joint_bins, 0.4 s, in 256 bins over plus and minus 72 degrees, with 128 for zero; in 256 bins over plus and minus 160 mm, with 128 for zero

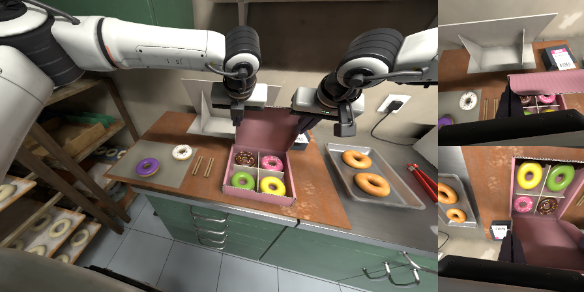R joints 127 27 -120 99 -89 61 72, 585 -120 211, 53 1 -85, 1 100 1, 2. L joints 114 22 -102 96 -100 79 82, 573 79 212, 53 6 -85, 13 -99 1, 2. Torso joints 376. Base. Head 16 42. Camera 150 23 482, 72 20 -67, 27 -96 0

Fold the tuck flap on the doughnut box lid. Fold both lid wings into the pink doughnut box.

132 133 120 158 91 123 167 0 129 132 121 156 102 128 158 1 128 128 128 128 128 128
